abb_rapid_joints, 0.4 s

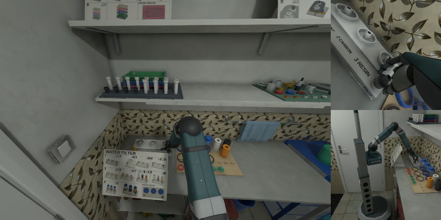R joints 7 45 106 -8 0, 642 -52 70, 0 0 -100, 99 -12 0, 8, tips -4 31 124, 33 62 125, 7 45 70. Torso joints 731. Base. Camera 27 149 847, 83 -23 -50, -27 -96 0
MoveAbsJ [6.6,44.6,106.2,-7.6,0.1], vmax, fine, tool0;
g_MoveTo 8.0;
Set_thumb [-4.0,30.7,124.3];
Set_index [33.3,62.4,125.1];
Set_middle [6.6,45.0,69.5];
Set_torso [730.8];
Set_base [0.0,0.0,0.0];

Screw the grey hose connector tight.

g_MoveTo 0.0;
Set_thumb [5.5,35.8,124.2];
Set_index [26.5,56.6,123.8];
Set_middle [6.6,45.0,69.6];
Set_base [0.2,0.0,0.0];
